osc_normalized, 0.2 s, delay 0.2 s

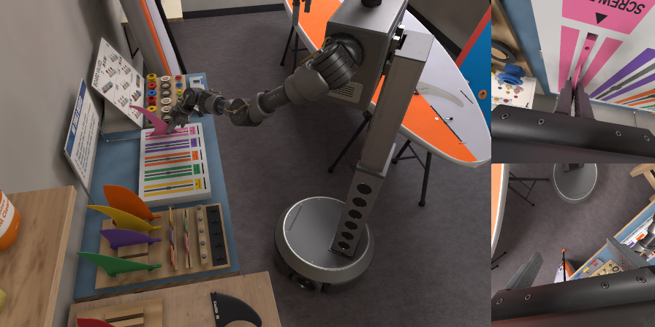R 302 -96 507, 0 0 -100, 0 100 0, 110. L 741 262 53, 51 38 -77, -60 80 0, 7. Base. Camera -126 1166 1105, 32 -60 -73, -89 -46 -1

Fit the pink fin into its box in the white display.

[0.000, 0.000, 0.000, 0.000, 0.000, 0.000, -1.00, 0.000, 0.000, -0.007, 0.004, 0.000, 0.001, 0.52, 0.000, 0.000, 0.000]
